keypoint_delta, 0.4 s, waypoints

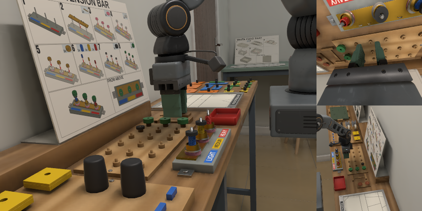R 27 133 619, 1 100 0, -36 0 -93, 30. Camera 202, -1 19 98, 100 8 0

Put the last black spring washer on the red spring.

R419524587499501500499501500
